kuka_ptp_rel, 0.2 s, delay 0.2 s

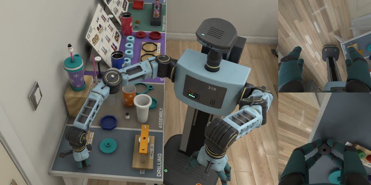R joints 93 41 -110 50 -76 78 -44, 597 -386 25, 0 0 -100, -64 -77 0, 11, tips 19 -13 129, 19 14 130, -19 12 129, -19 -14 130. L joints 124 2 -111 21 -60 115 -71, 570 154 366, 0 0 -100, 0 -100 0, 112, tips 19 66 131, 19 -66 131, -19 -66 131, -19 66 131. Torso joints 614. Base. Camera 1066 170 1192, -62 -34 -71, -48 88 0

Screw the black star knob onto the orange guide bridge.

R: PTP_REL {A1 4.43, A2 5.17, A3 0.66, A4 12.05, A5 -1.88, A6 2.88, A7 -8.83}
R: GRIP(0.3)
L: PTP_REL {A1 -0.04, A2 -0.13, A3 -0.02, A4 -0.25, A5 -0.03, A6 0.06, A7 -0.11}
